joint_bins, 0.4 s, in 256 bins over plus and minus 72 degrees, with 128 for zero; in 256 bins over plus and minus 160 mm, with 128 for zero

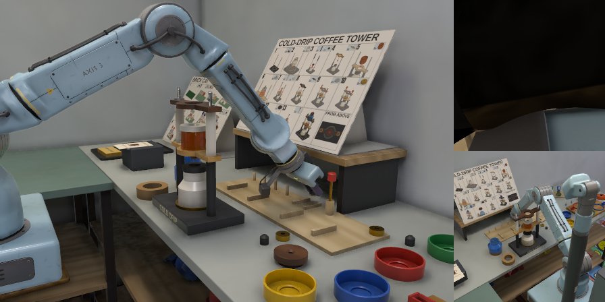R joints 12 56 6 84 -4 0 -3, 774 -93 839, 65 -3 -76, -6 -100 -1, 23. Torso joints 498. Camera 115 -840 1146, 48 85 -21, 87 -49 0

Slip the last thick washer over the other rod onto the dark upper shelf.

128 121 127 137 128 131 128 62 128
